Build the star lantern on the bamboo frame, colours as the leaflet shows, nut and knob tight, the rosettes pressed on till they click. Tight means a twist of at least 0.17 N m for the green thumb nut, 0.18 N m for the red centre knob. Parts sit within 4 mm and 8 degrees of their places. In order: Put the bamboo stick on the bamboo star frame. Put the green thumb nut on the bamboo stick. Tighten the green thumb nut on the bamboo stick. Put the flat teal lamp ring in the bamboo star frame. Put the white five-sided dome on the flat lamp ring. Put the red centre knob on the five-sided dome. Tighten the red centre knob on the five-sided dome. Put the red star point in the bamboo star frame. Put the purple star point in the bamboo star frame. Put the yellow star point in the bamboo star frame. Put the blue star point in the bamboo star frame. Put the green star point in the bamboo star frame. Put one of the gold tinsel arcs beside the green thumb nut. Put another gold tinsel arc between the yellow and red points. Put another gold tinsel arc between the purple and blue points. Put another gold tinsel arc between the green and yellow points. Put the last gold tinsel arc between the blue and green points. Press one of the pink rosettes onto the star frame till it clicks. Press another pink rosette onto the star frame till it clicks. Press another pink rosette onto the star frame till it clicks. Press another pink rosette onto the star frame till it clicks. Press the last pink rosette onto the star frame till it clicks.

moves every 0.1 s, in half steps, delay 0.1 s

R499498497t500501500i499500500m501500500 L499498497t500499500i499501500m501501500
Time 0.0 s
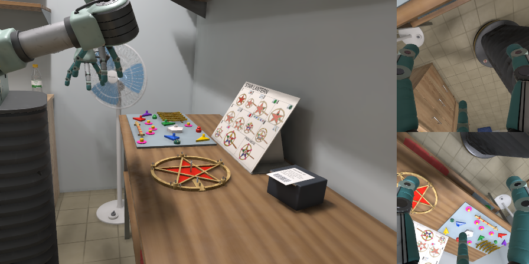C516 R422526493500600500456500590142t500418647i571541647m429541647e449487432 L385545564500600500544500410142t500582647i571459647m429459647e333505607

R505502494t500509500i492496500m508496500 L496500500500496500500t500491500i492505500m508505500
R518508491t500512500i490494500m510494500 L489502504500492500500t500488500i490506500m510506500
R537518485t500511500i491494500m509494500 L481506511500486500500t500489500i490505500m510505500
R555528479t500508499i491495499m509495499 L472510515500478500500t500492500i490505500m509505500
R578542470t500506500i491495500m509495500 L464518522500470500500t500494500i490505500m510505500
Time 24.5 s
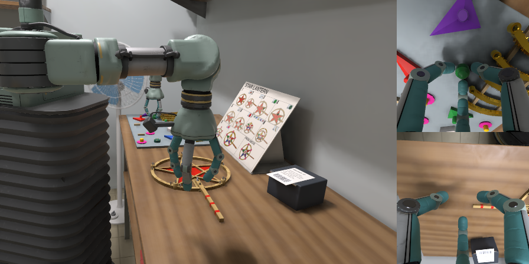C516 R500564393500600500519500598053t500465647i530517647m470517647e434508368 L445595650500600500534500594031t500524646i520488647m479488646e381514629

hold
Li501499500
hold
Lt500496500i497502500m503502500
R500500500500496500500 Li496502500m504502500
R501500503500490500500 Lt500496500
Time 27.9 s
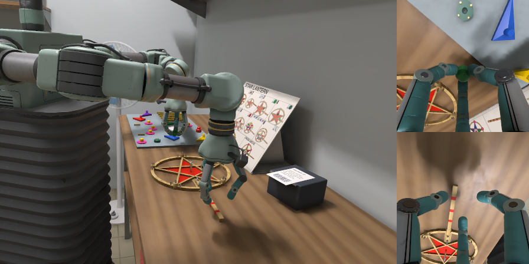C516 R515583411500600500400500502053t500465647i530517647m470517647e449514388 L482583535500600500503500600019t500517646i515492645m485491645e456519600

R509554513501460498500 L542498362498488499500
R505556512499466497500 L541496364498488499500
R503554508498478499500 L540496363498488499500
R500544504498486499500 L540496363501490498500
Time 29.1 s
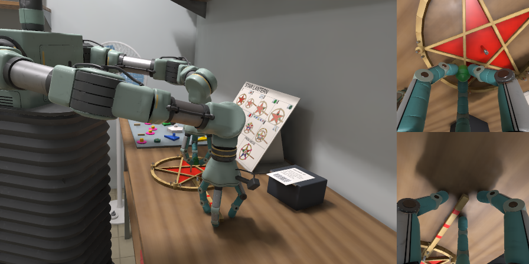C516 R518598414500600500404500471053t500465647i530517647m470517647e451523394 L503586467499600500484500599019t500517646i515492645m485491645e480524534

L504522488498498499500
hold
hold
hold
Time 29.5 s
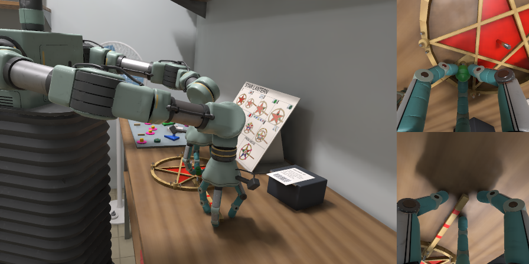C516 R518598414500600500404500471053t500465647i530517647m470517647e451523394 L504590463500600500483500598019t500517646i515492645m485491645e480527529

hold
L497498501
L498498504
R496496503 L498500504
hold
L496498503
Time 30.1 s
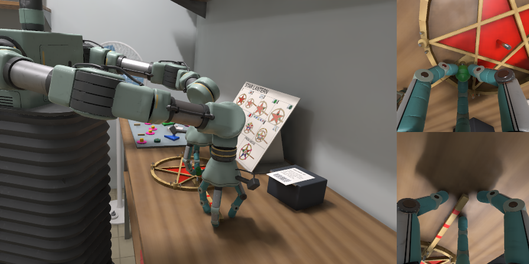C516 R518598414500600500404500471053t500465647i530517647m470517647e451523394 L504591463500600500482500598019t500517646i515492645m485491645e480527529

R496496503
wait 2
Rt500508500i493496500m507496500
Rt500512500i489494500m511494500
Rt500512500i489494500m511494500
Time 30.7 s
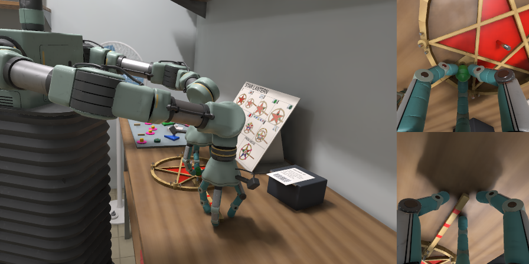C516 R518598414500600500404500471046t500469647i527515647m473515647e451523394 L504591463500600500482500598019t500517646i515492645m485491645e480527529

Rt500512500i489494500m511494500
Rt500512500i489494500m511494500
Rt500503499i496497498m504497498
Rt500506497i491494495m509494495
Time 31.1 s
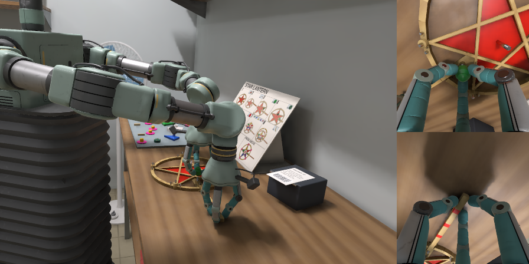C516 R518598414500600500404500471017t500483647i514509647m486509647e451523394 L504591463500600500482500598019t500517646i515492645m485491645e480527529

Rt500511494i487491492m513492492
Rt500513494i487492493m513492493
Ri489492493m511492493
Rt500513494
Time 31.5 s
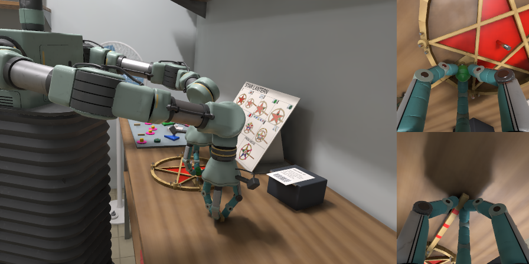C516 R518598414500600500404500471007t500484646i506507643m494507643e451523394 L504591463500600500482500598019t500517646i515492645m485491645e480527529

Lt500488494m512509493
hold
hold
L497500501
L497502501
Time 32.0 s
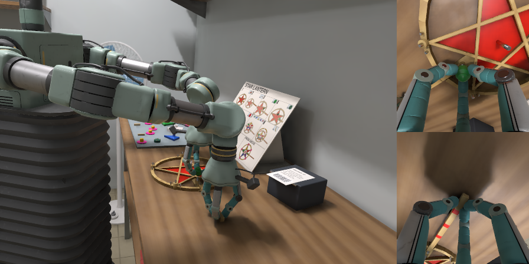C516 R518598414500600500404500471007t500484646i506507643m494507643e451523394 L504591463500600500482500598019t500517645i515492645m485492645e480527529

L498506499
L498508499
L498510499
L497510501
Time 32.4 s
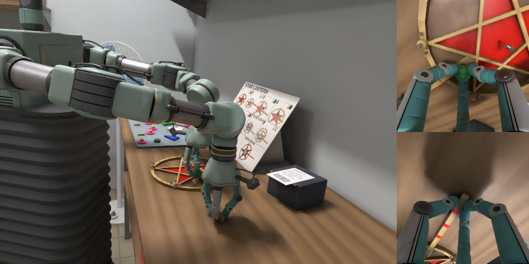C516 R518598414500600500404500471007t500484646i506507643m494507643e451523394 L504592463500600500482500598019t500517645i515492645m485492645e479528529

L497508501
L498508504
L498508504
L498510504
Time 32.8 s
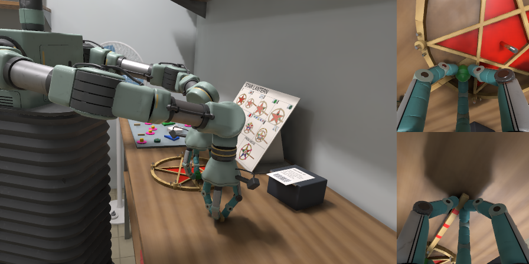C516 R518598414500600500404500471007t500484646i506507643m494507643e451523394 L504594463500600500482500598019t500517645i515492645m485492645e479529529

L497508501
hold
hold
L497500501500544500500
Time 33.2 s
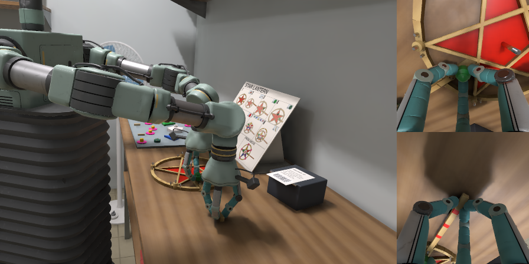C516 R518598414500600500404500471007t500484646i506507643m494507643e451523394 L504595463500600500482500598018t500517645i515492645m485492645e479530529

L497500501500588500500
L497500501501622498500i488509493m513507494
L497500501501632498500
L497500501501634498500
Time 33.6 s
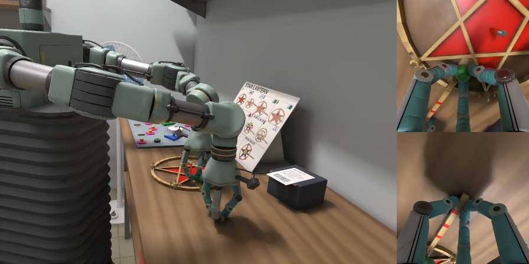C516 R518598414500600500404500471007t500484646i506507643m494507643e451523394 L504595463500600500529500596018t500517645i515492645m485492645e479528529

L497500501500636500500
L496500503500634500500
L498500504500634500500
L499500502500634500500
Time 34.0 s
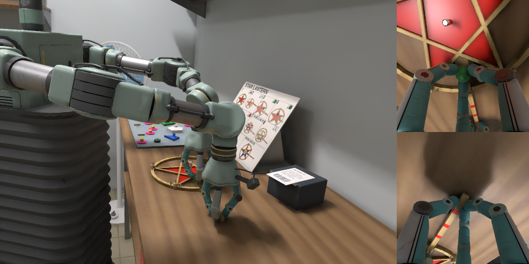C516 R518598414500600500404500471007t500484646i506507643m494507643e451523394 L504595463500600500588500548018t500517645i515492645m485492646e480523528

L499500502501634498500
L497500501501634498500
L497500501501634498500
L497500501502636501500
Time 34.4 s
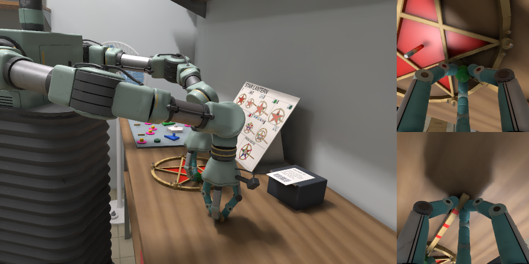C516 R518598414500600500404500471007t500484646i506507643m494507643e451523394 L504595463500600500596500472018t500517645i515492645m485492646e480520528

L497500501500634500500i488510493m513507493
L497500501500634500500
L496500503500634500500
L497500501501634498500
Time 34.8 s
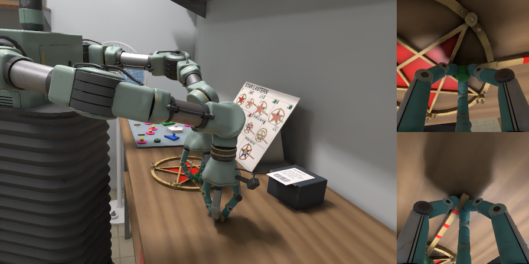C516 R518598414500600500404500471007t500484646i506507643m494507643e451523394 L504595463500600500549500413018t500517645i515492645m485491645e480517526

L497500501500634500500
L497500501500634500500
L497500501500634500500
L497500501500634500500
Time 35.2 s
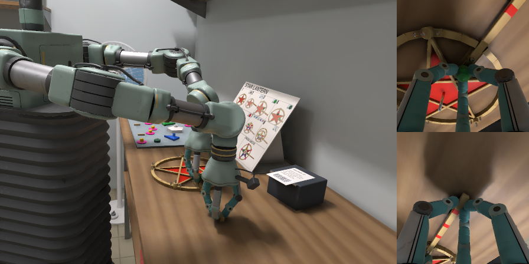C516 R518598414500600500404500471007t500484646i506507643m494507643e451523394 L504595463500600500473500404018t500517645i515492645m485491645e480514525

L497500501500634500500
L497498501500634500500
L496498500500634500500
L495500502500636500500
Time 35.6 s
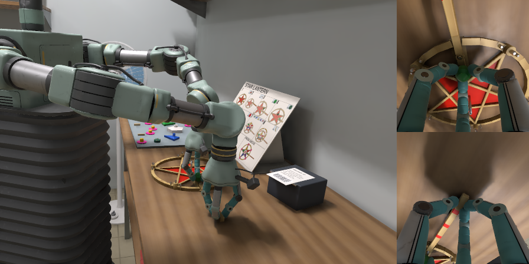C516 R518598414500600500404500471007t500484646i506507643m494507643e451523394 L505595463500600500413500450018t500517645i515492645m485491645e480512525

L495498502500634500500
L496498503500634500500
L496498503500626500500
L497498501500590500500
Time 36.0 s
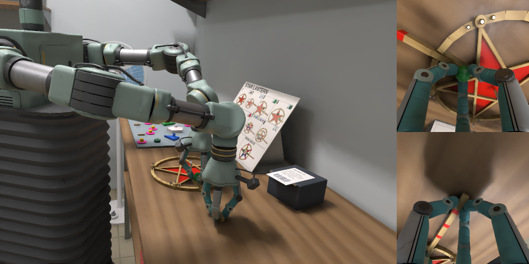C516 R518598414500600500404500471007t500484646i506507643m494507643e451523394 L504595463500600500403500526018t500517645i515492646m485491645e480510524

L497500501500548500500
Lt500492497i492508496m507505497
Lt500491496i492508495m508506496
Lt500490495i490509494m510506495
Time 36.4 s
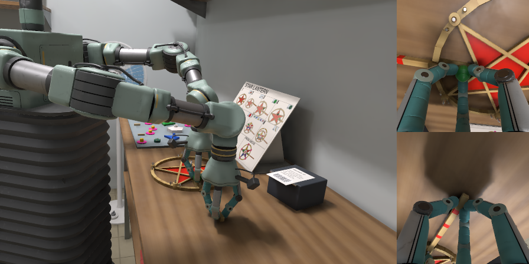C516 R518598414500600500404500471007t500484646i506507643m494507643e451523394 L504595463500600500416500554019t500518646i515492646m485491646e479509524

L496498503t500492496i492507495m509505496
L498496504t500497499i497502499m503502499
L498492504t500501500i501500500m499500500
L498492504t500502500i502499500m498499500
L498492504500492500500t500503500i503499500m497498500
L498494504500454500500t500503500i502499500
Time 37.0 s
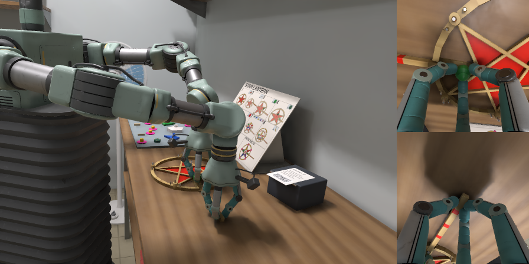C516 R518598414500600500404500471007t500484646i506507643m494507643e451523394 L504595463500600500416500554023t500520646i517491646m483490646e479509524

L497494501500410500500i502499500m498499500
L497496501500376500500t500501500
L497496501500364500500t500501500i502499500m499499500
L499498502498362499500t500501500i502499500m498499500
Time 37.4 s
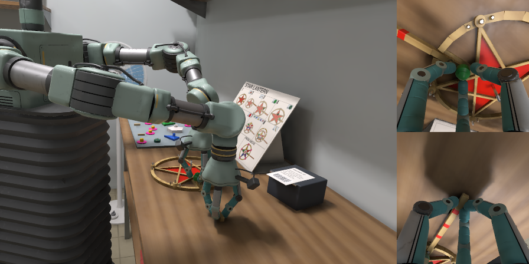C516 R518598414500600500404500471007t500484646i506507643m494507643e451523394 L504594463500600500400500506028t500522646i519490646m481489646e479509524

L499498502498360499500t500502500i501499500
L496498503500360500500t500501501m499499501
L497496501500360500500
L497496501500360500500i501499500e501522503
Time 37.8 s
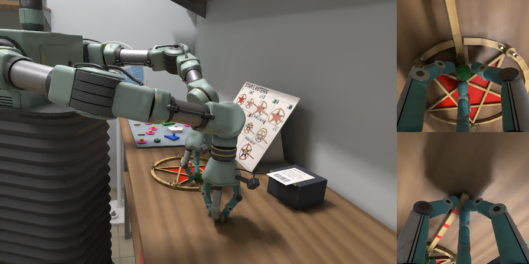C516 R518598414500600500404500471007t500484646i506507643m494507643e451523394 L504594463500600500427500432032t500524646i521489646m479488646e480511525

L497498501500360500500
L496498503500360500500t500501500
L498498504500360500500
L496498503500360500500
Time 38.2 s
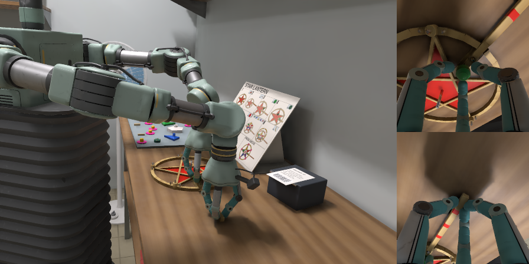C516 R518598414500600500404500471007t500484646i506507643m494507643e451522394 L504594463500600500500500400033t500524647i522488646m479488647e480514526

L497498501500360500500
L497498501500360500500
L499498502500360500500
L499498502500360500500
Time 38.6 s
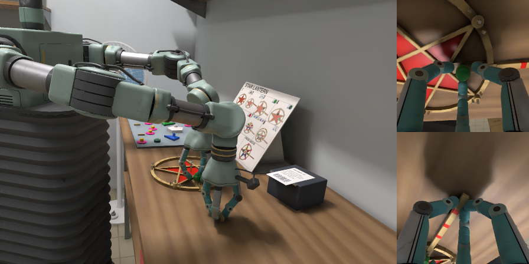C516 R518598414500600500404500471007t500484646i506507643m494507643e451522394 L504594463500600500573500432033t500525647i522488646m479488647e480516527

L496498503500360500500
L497496501501360498500
L496496503500360500500
L497498501500360500500
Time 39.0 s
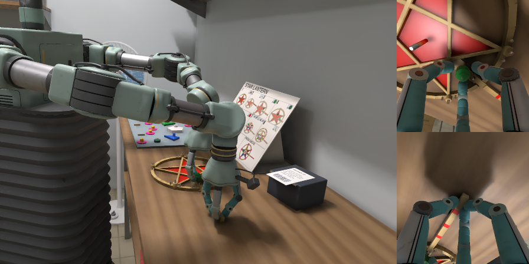C516 R518598414500600500404500471007t500484646i506507643m494507643e451522394 L504594463500600500600500507033t500525647i522488646m479488647e480519528

L497498501500360500500
L497498501500360500500
L497498501500360500500
L496498503500360500500
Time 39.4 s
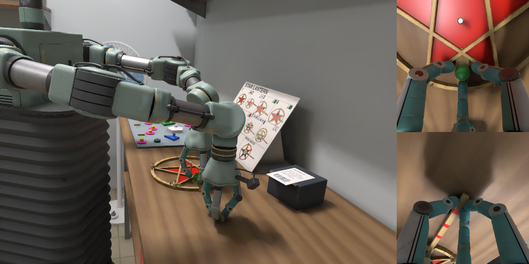C516 R518598414500600500404500471007t500484646i506507643m494507643e451522394 L504595463500600500563500578033t500525647i522488646m479488647e480522528

L499496502500360500500e496532500
L499496502500360500500
L499496502500368500500
L497498501500406500500
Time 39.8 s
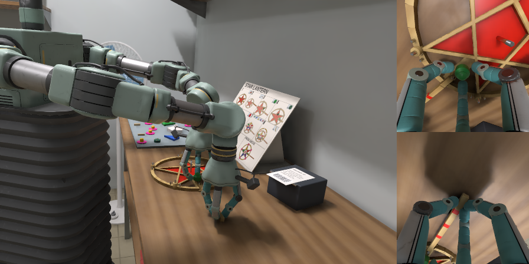C516 R518598414500600500404500471007t500484646i506507643m494507643e451523394 L504594463500600500486500599033t500525647i522488646m479488647e479527529

hold
hold
hold
hold
